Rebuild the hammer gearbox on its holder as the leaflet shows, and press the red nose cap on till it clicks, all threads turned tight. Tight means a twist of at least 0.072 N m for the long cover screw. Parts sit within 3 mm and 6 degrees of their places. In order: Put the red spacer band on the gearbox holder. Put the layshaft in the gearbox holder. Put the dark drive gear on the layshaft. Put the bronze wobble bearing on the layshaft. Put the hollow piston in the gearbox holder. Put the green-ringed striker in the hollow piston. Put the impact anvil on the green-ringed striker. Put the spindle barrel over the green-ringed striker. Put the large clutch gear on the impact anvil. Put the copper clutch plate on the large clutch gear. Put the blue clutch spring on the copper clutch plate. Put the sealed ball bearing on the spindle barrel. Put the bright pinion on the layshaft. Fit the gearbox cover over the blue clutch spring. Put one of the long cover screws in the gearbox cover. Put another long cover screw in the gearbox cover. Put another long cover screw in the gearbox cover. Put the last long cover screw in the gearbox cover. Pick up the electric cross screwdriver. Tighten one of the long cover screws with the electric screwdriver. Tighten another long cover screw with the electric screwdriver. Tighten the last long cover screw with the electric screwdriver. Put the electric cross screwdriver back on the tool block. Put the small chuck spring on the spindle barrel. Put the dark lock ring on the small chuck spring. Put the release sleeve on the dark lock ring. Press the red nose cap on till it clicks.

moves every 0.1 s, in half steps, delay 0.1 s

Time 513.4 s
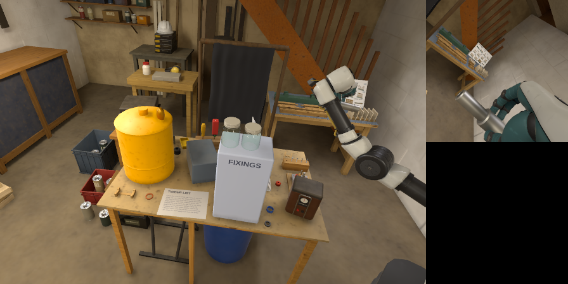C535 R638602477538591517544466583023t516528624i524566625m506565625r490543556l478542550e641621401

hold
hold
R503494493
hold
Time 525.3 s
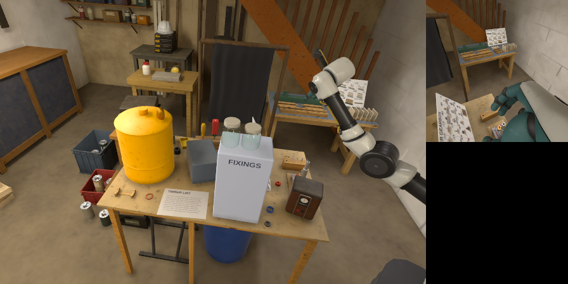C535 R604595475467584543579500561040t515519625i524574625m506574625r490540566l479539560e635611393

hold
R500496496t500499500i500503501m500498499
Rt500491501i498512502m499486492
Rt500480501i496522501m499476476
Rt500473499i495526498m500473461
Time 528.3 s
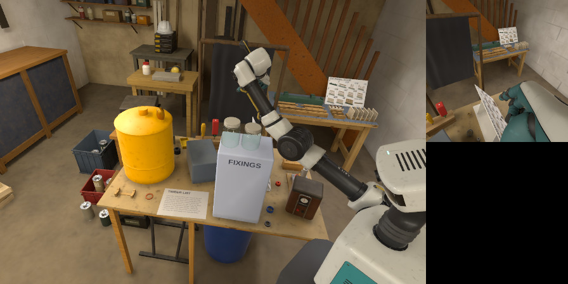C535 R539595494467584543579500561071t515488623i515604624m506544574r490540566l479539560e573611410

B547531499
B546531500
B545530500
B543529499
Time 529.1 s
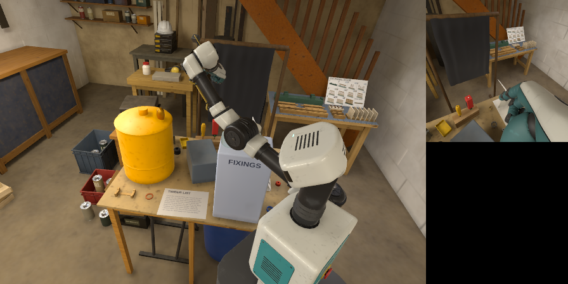C535 R496595506467584543580500560071t515488623i515604624m506544574r490540566l479539560e529611423

B530520499
B526517500
B522515500
B518512500
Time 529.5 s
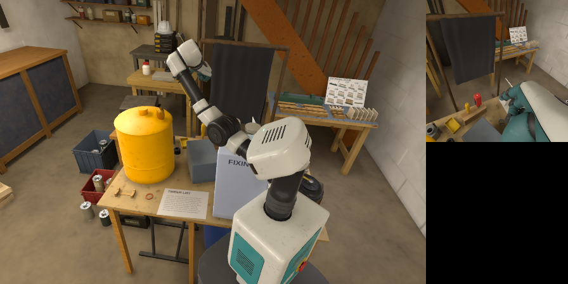C535 R482595510467584543580500560071t515488623i515604624m506544574r490540566l479539560e514611428

B514509500
B510506500
B505503500
B502502500
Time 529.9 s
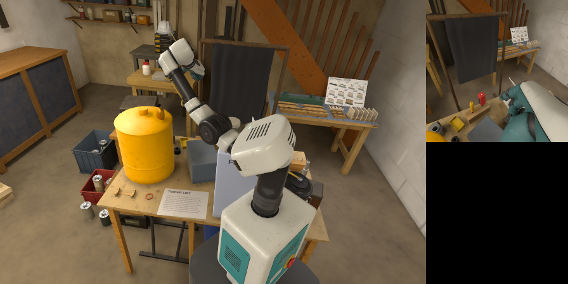C535 R476595512467584543580500560071t515488623i515604624m506544574r490540566l479539560e506611430

B503502500
B507504500
B512507500
B516511500
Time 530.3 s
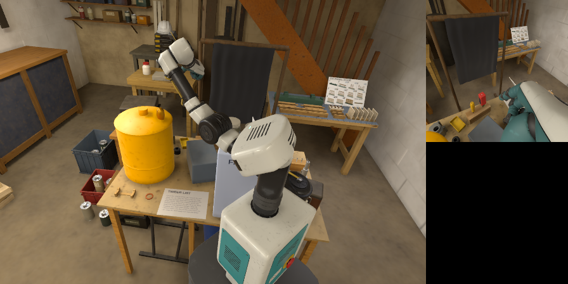C535 R475595512467584544580500560071t515488623i515604624m506544574r490540566l479539560e504611430

B520513500
B524515500
B527517500
B530520500
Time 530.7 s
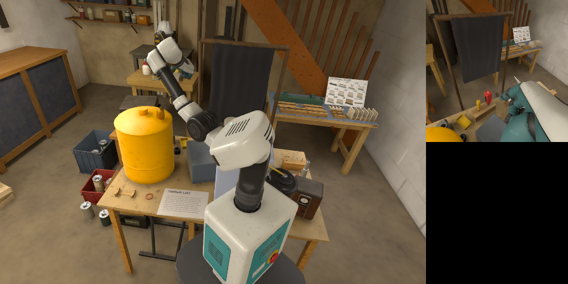C535 R463595516467584543580500560071t515488623i515604624m506544574r490540566l479539560e495611433

B533522500
B536523500
B540525500
B542527500
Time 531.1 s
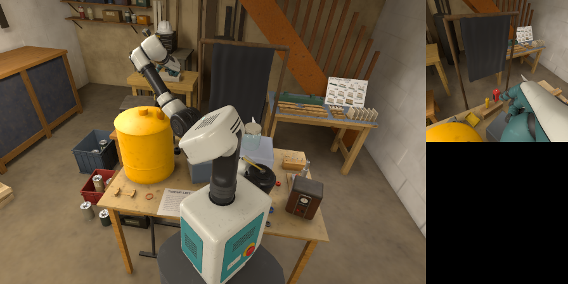C535 R446595521467584543580500560071t515488623i515604624m506544574r490540566l479539560e479611438

B544528500
B545529500
B546530500
B547531500
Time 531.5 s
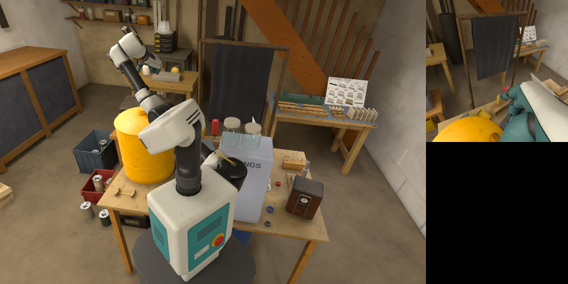C535 R424595528467584543580500560071t515488623i515604624m506544574r490540566l479539560e458611444

B547530500
B547530500
B548530500
B547530500
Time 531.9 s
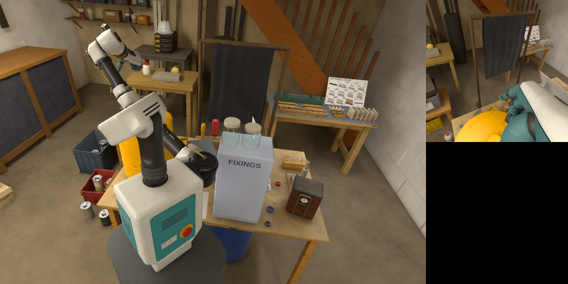C535 R401595535467584543580500560071t515488623i515604624m506544574r490540566l479539560e434611452

B546530500
B544529500
B543527500
B541526500
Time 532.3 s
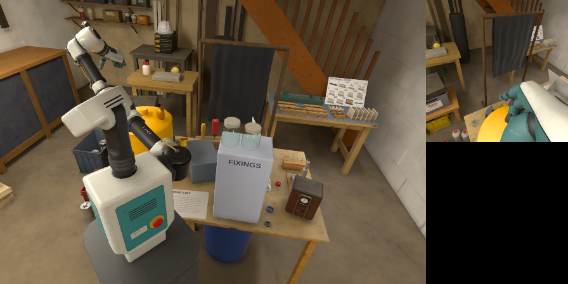C535 R379595541467584543580500560071t515488623i515604624m506544574r490540566l479539560e412611458

B537524500
B535522500
B532520500
B529519500
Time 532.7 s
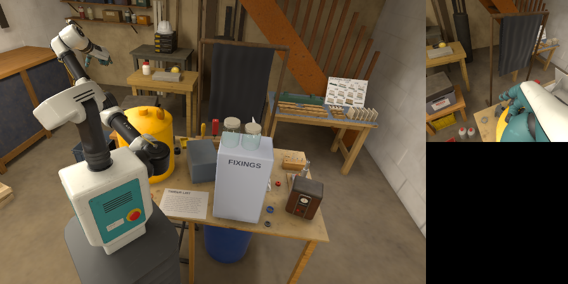C535 R361595547467584543580500560071t515488623i515604624m506544574r490540566l479539560e393611464

B525516500
B522514500
B517511500
B513509500
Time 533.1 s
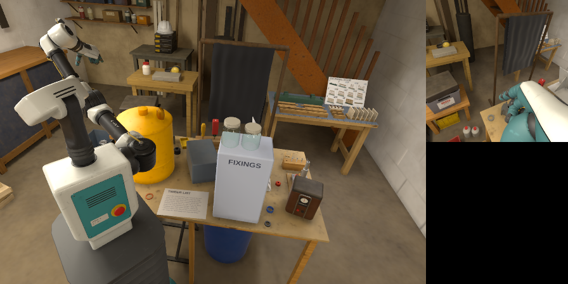C535 R349595551467584543580500560071t515488623i515604624m506544574r490540566l479539560e380611468

B509506500
B505503500
hold
hold
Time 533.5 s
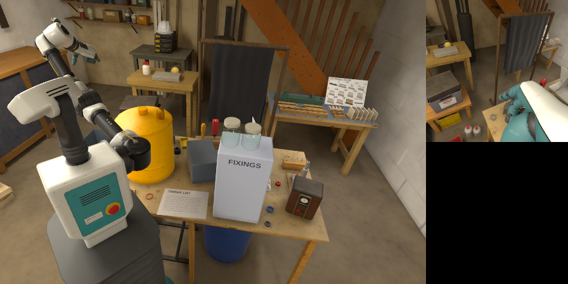C535 R345595552467584543580500560071t515488623i515604624m506544574r490540566l479539560e376611470

hold
hold
hold
hold
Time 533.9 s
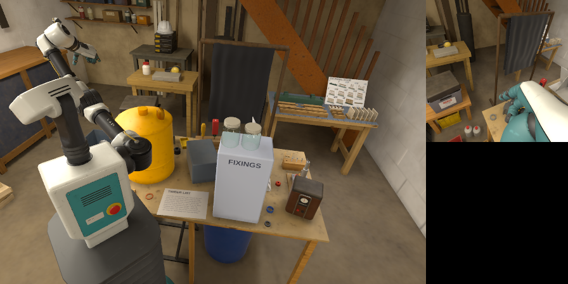C535 R346595552467584543580500560071t515488623i515604624m506544574r490540566l479539560e376611470

hold
hold
hold
hold
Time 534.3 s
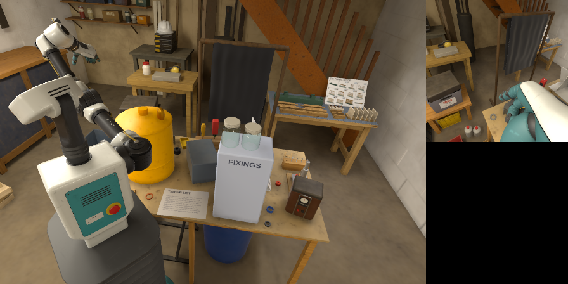C535 R345595552467584543580500560071t515488623i515604624m506544574r490540566l479539560e376611470

hold
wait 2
B504504500
B511511500
B519519500
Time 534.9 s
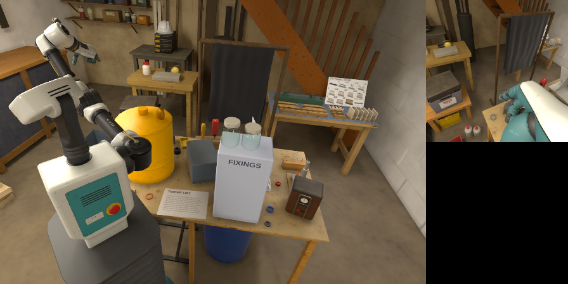C535 R345595552467584543580500560071t515488623i515604624m506544574r490540566l479539560e375611470

B527527501
B533533501
B537538501
B540541501
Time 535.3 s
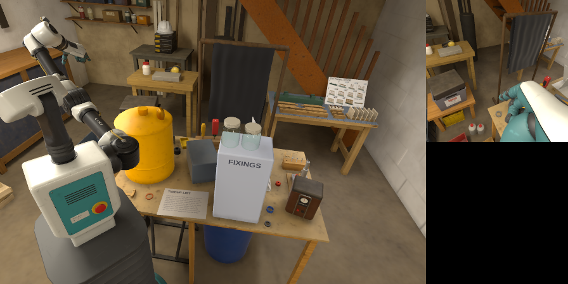C535 R330595552467584543580500561071t515488623i515604624m506544574r490540566l479539560e359611470

B543542501
B543542500
B540541500
B536537501
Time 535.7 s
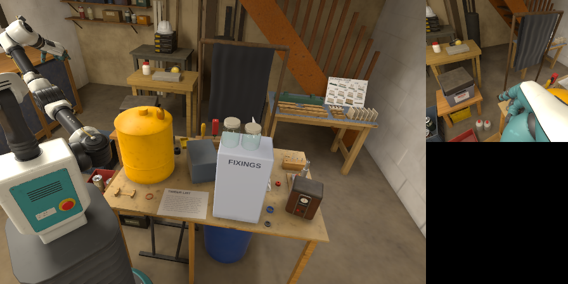C535 R303595555467584543580500561071t515488623i515604624m506544574r490540566l479539560e334611473

B533533501
B527527501
B520520500
B512511500
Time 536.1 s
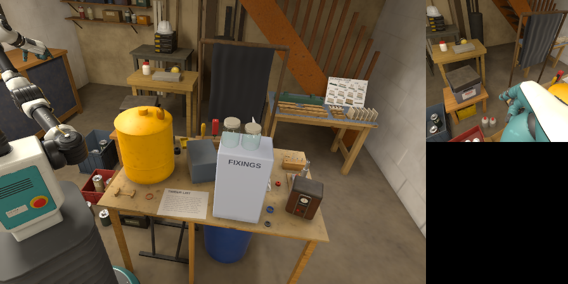C535 R282595556467584543579500561071t515488623i515604624m506544574r490540566l479539560e314611474

B505505499
B506504495
B513509488
B521515480
